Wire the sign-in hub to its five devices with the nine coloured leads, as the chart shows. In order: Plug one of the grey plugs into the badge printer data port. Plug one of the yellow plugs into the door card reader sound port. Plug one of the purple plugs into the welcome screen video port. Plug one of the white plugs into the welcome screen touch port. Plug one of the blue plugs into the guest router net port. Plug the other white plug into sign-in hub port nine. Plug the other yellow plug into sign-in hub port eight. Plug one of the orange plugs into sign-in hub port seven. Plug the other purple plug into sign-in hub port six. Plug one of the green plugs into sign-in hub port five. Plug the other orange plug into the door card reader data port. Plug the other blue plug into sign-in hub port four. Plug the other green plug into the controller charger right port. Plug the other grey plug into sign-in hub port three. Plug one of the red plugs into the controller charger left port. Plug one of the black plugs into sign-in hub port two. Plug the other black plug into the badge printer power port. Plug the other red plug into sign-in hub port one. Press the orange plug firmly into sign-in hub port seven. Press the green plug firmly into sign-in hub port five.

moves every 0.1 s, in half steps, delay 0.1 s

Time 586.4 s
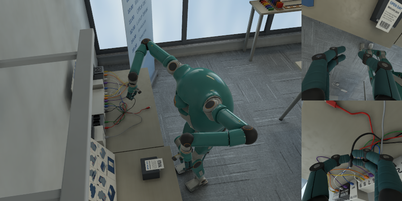C543 R447867643486599509447500415004t500488629i512509630m488508631e480784704 L533836468498600505458495591030t500524645i512477646m488477646e609771465

R500494444499420497500
R502496438499422494500
R503498436499424494500
R502502441499432494500
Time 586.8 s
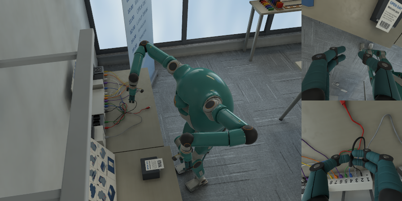C543 R447865631484599500505501400003t500488629i512509630m488508631e476787701 L533836468498600505458495591030t500524645i512477646m488477646e609771465

R503504453499446494500
R503502468499462497500
R501500484500480500500
R501500496
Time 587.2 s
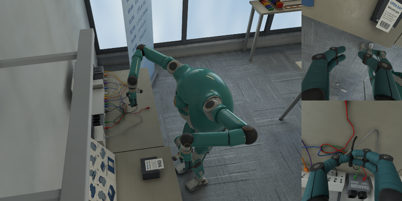C543 R447865621488599494545500411003t500488629i512509630m488508631e471792696 L533836468498600505458495591030t500524645i512477646m488477646e609771465

hold
hold
hold
hold
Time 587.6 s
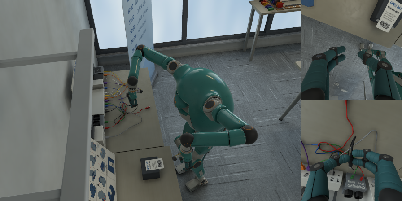C543 R447865620488599494548500412003t500488629i512509630m488508631e470792696 L533836468498600505458495591030t500524645i512477646m488477646e609771465

hold
hold
hold
hold
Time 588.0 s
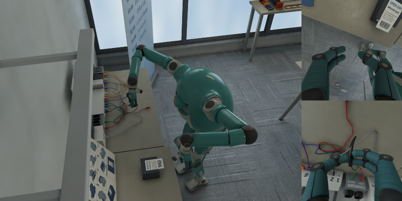C543 R447865620488599494547500412003t500488629i512509630m488508631e470792696 L533836468498600505458495591030t500524645i512477646m488477646e609771465

hold
hold
hold
hold
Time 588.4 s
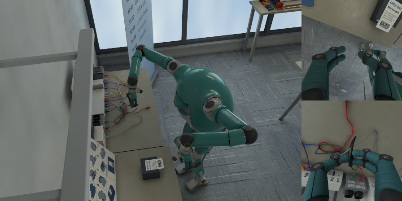C543 R447865620488599494547500412003t500488629i512509630m488508631e470792696 L533836468498600505458495591030t500524645i512477646m488477646e609771465

hold
hold
hold
hold
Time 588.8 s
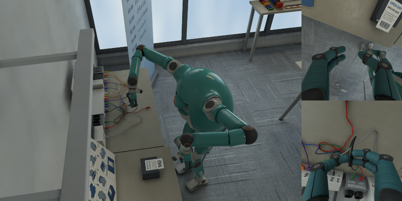C543 R447865620488599494547500412003t500488629i512509630m488508631e470792696 L533836468498600505458495591030t500524645i512477646m488477646e609771465

hold
hold
hold
hold
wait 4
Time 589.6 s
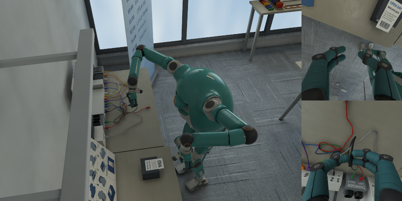C543 R447865620488599494547500412003t500488629i512509630m488508631e470792696 L533836468498600505458495591030t500524645i512477646m488477646e609771465

hold
hold
hold
hold
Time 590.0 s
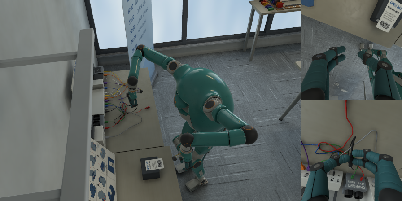C543 R447865620488599494547500412003t500488629i512509630m488508631e470792696 L533836468498600505458495591030t500524645i512477646m488477646e609771465

B500499504
B500497514
B499495528
B498493543
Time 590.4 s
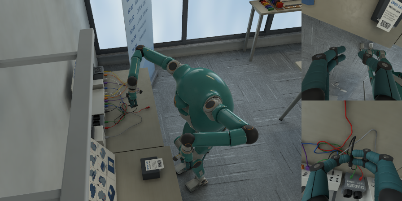C543 R447865618488599493549500413003t500488629i512509630m488508631e469792695 L535836467498600505456495590030t500524645i512477646m488477646e611771466

B498491555
B499489563
B499488569
B498487572
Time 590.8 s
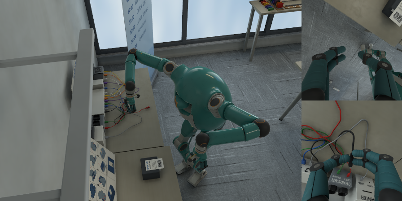C543 R444865602489599492562500421003t500488629i512509630m488508631e453792681 L555836467497600504443495582030t500524645i512477646m488477646e630771477

B498487571
B498488566
B499490559
B499492549
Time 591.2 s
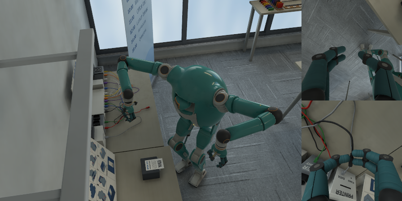C543 R444865580491599490577500436003t500488629i512509630m488508631e436792659 L581836472496600504427495568030t500524645i512477646m488477646e652771498

B499494536
B499496522
hold
hold
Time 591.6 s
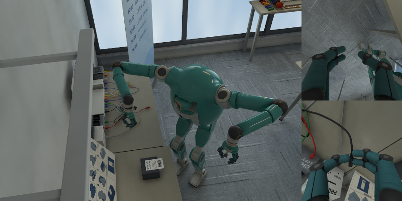C543 R446865568492599489584500446003t500488629i512509630m488508631e429792646 L594836476495600503419495559030t500524645i512477646m488477646e662771510

hold
hold
hold
hold
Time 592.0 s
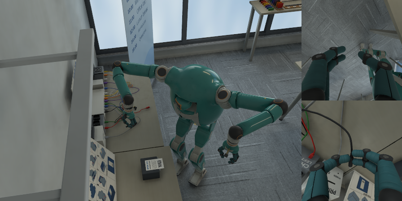C543 R446865568492599488584500446003t500488629i512508630m488508631e429792646 L594836476496600503419495559030t500524645i512477646m488477646e662771510

hold
R491508482498512499500
R479518464497526498500
R473524452498534496500
R470526445497538498500
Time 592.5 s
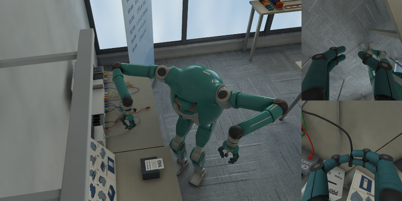C543 R443867564492599488579499438003t500488629i512508630m488508631e428795643 L594836476496600503419495559030t500524645i512477646m488477646e662771510

R468528444496538499500
R463528448494538498500
R460530453495538497500
R455532459495534497500
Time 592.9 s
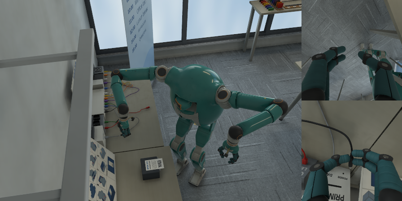C543 R436873552492599488557495418003t500488629i512508630m488508631e427802633 L594836476496600503419495559030t500524645i512477646m488477646e662771510

R450534467494532498500
R447536475494530498500
R445534481494526498500
R444532486496522499500
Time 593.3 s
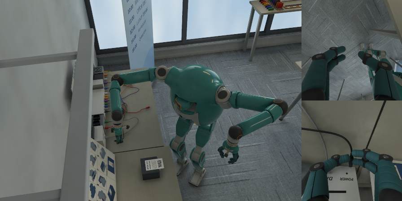C543 R425881545492599486535490407003t500488629i512508630m488508631e428808627 L594836476496600503419495559030t500524645i512477646m488477646e662771510

R454524490497512501500
R463516494
R481506496
hold
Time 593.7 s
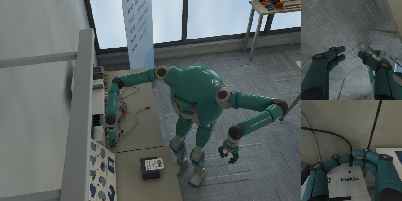C543 R414886542491599486526488404003t500488629i512508630m488508631e428812624 L594836476496600503419495559030t500524645i512477646m488477646e662771510

hold
hold
hold
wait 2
R493498500499502497500t500510494i500493497m500491495
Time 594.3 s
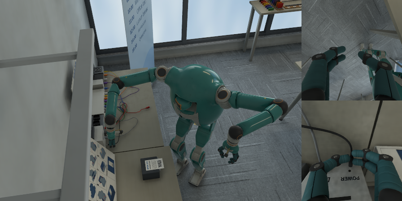C543 R414886542491598485526488404003t500488629i512508630m488508631e429812624 L594836476496600503419495559030t500524645i512477646m488477646e662771510

R486494500t500511493i500493496m500490494e499492494
R487498498501502498500i500493496
R491502499t500511493i500493496m500489494
R496506499
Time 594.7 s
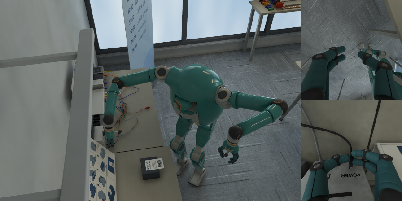C543 R411885542492599485524488404003t500488629i512508630m488508631e428811623 L594836476496600503419495559030t500524645i512477646m488477646e662771510

R493504500
R493500500
R493496500
R491492499
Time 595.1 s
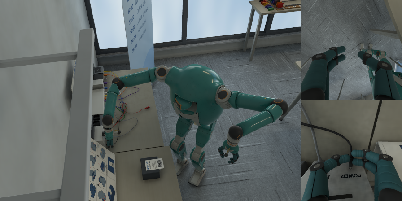C543 R411886542492599486524488404003t500488629i512508630m488508631e429812623 L594836476496600503419495559030t500524645i512477646m488477646e662771510

R490492498
R487492498
R484494499
R481496496
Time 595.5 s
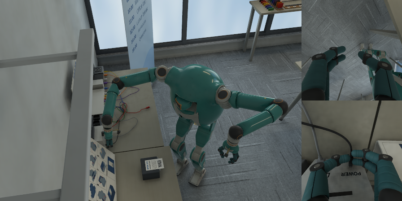C543 R410885542492599486524488404003t500488629i512508629m488508631e429811623 L595836476496600503419495559030t500524645i512477646m488477646e662771510

R478496497
R478496497
R478496497
R478496497
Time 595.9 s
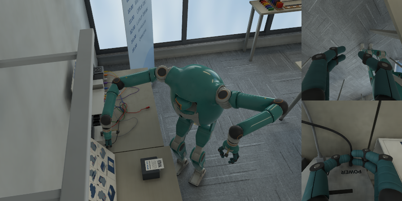C543 R408885542493599486525488404003t500488630i512508629m488508631e429812622 L595836476496600503419495559030t500524645i512477646m488477646e662771510

hold
R484498499499500502500
hold
hold
R493498500t500511493i500493497m500491495
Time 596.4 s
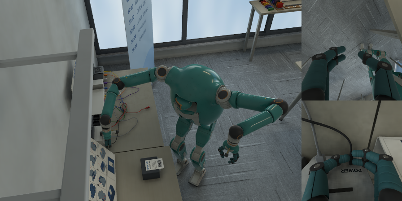C543 R407885542493599486524488404003t500488630i512508629m488508631e429812622 L595836476496600503419495559030t500524645i512477646m488477646e662771510

R500498500t500505496i500499499m500498497
Rt500498499i500506501m500506499
R500498500t500495500i500508501m500508499
Rt500494500i500508501m500508500
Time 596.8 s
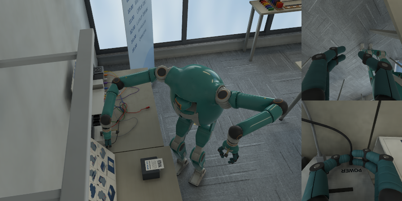C543 R407885542492599486524488404005t500487629i512509629m488509630e429811622 L594836476496600503419495559030t500524645i512477646m488477646e662771510

R503498499m500505501
R504492501t500499500i500502501m500502501
R508484503
R518468505500496500500
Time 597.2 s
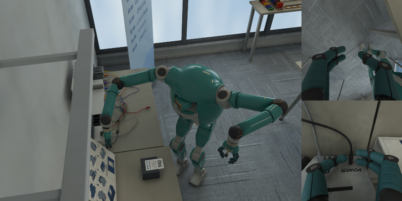C543 R408884542492599486524488404018t500482629i512517630m488517631e429811623 L594836476496600503419495559030t500524645i512477646m488477646e662771510

R530456509501492498500i500499500
R542458512504476498500
R550468515507458497500
R558474518511440498500
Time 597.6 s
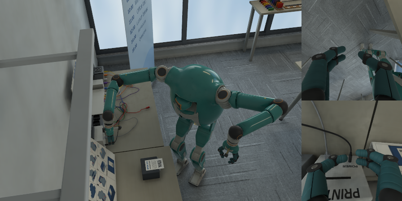C543 R414876544493599486533489406017t500482630i512516631m488517631e428807626 L594836476496600503419495559030t500524645i512477646m488477646e662771510

R563476522514430497500e498480503
R563478522513430499500e499480502
R560480522512436501500e500484500
R551484518509452501500
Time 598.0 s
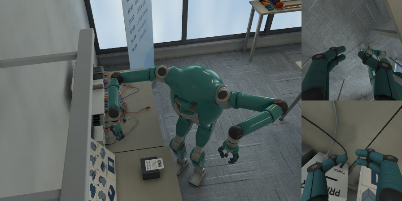C543 R428871548498600493573496432017t500483630i512516631m488517631e427803627 L594836476496600503419495559030t500524645i512477646m488477646e662771510

R537490513506470499500
R520494506503486499500
hold
R500500500
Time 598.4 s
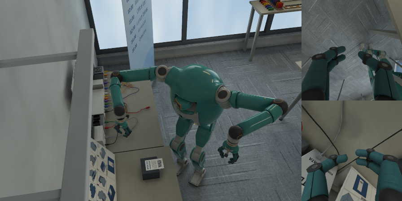C543 R436869551498600497588500453017t500483630i512516631m488517631e427801628 L594836476496600503419495559030t500524645i512477646m488477646e662771510

hold
hold
Rt500494507i500507506m500506506
Rt500478515i500524515m500524515
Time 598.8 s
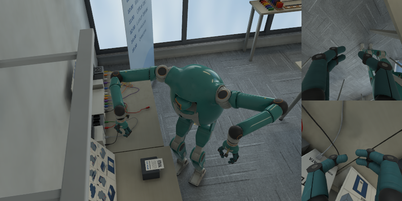C543 R436869552498600497588500453017t500482630i512516631m488517631e427801628 L594836476496600503419495559030t500524645i512477646m488477646e662771510

Rt500456517i500544516m500544516
Rt500455509i500548508m500548508
hold
Rt500482497i500517498m500516498
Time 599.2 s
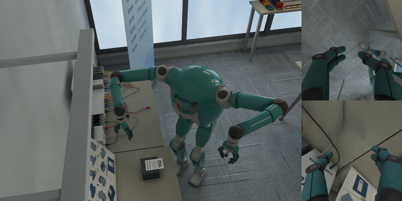C543 R436869551498600497588500453110t500437648i512564648m488564648e427801628 L594836476496600503419495559030t500524645i512477646m488477646e662771510

hold
hold
R513502502500482500500t500502500i500498500m500498500
R527502507499460497500t500512500i500489500m500489500
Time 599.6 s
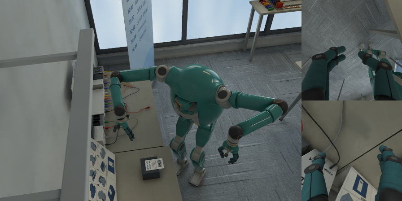C543 R437869552498600497589500454126t500425646i512574647m488574647e427801628 L594836476496600503419495559030t500524645i512477646m488477646e662771510

R540504509499442497500t500512500i500488500m500489500
R548504511499430497500t500510499i500490499m500490499
R555506512501422498500t500507499i500490499m500490499
R555506512501420498500t500505500i500489500m500489500
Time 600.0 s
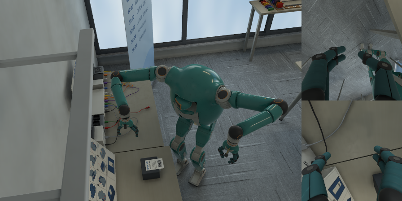C543 R446869554500600496600499499104t500439646i512560647m488560647e427802628 L594836476496600503419495559030t500524645i512477646m488477646e662771510

R557506513501418496500t500505500i500488500m500488500
R555504512501420496500t500506500i500488500m500488500e501500488
R555504512502420497500t500507500i500488500m500488500e500500483
R555506512501420498500t500508500i500488500m500488500e502504480
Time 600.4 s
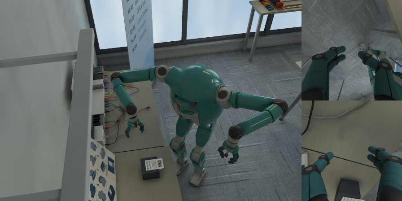C543 R459871556503600498582499557083t500446646i512546647m488546647e427803627 L594836476496600503419495559030t500524645i512477646m488477646e662771510

R555506512501420498500t500509500i500488500m500488500
R556504510501420498500t500509500i500488500m500488500
R556506510502420497500t500509500i500488500m500488500
R555506512502420497500t500509500i500488500m500488500
